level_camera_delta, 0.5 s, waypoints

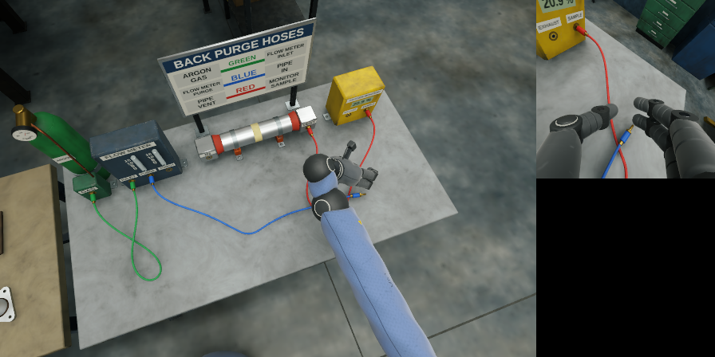R 283 886 393, 62 72 30, 68 -30 -67, 24, tips 0 -24 177, 15 22 178, -15 23 178. Base. Camera 992, -1 92 38, 100 1 0

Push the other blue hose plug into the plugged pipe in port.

R501537472496537509501i500500499m500501500 B500500500
